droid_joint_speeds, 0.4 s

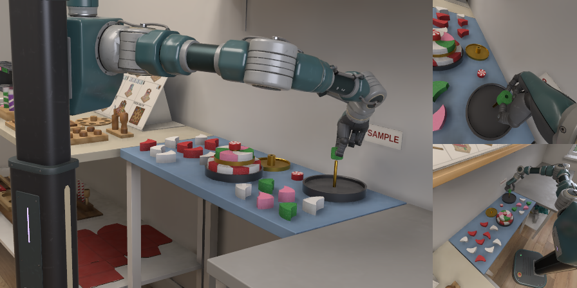R joints 85 99 -99 81 130 -56 -50, 395 -546 902, -6 19 -98, 95 32 1, 15, tips 17 26 107, 17 67 108, 6 45 64, -10 43 56, -22 42 51. Torso joints 668. Base. Camera -1097 -1002 1307, 85 46 -24, 48 -87 3

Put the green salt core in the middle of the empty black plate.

[-0.02, -0.01, -0.03, 0.01, 0.02, 0.04, -0.02, 1.00, 0.000, 0.000, 0.000, 0.000, 0.000, 0.000, 0.000, 0.000, 0.000, 0.000, 0.000, 0.000, 0.000, 0.000, 0.000, 0.000, 0.000, 0.000, 0.000]
